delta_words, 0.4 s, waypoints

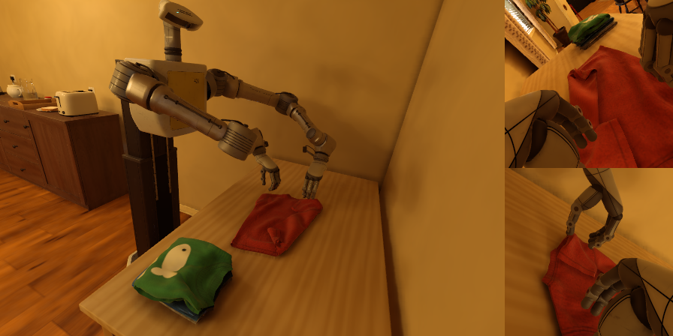R 116 488 966, 0 100 -2, 70 -1 -71, 42, tips 14 22 134, 25 80 135, 7 80 135, -11 81 131. L 286 482 902, 0 100 0, 44 1 90, 40, tips 14 -23 134, 25 -79 135, 6 -79 135, -12 -79 131. Base. Camera 1313, 3 39 92, 100 -8 0

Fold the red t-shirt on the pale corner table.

R right 5 down 35 away 2 tipnear 1 cw 9 tipright 1 close 1t500500500r500500500 L left 15 down 37 near 5 tipaway 0 close 1t500500500i500500500m500500500r500500500 B500500500
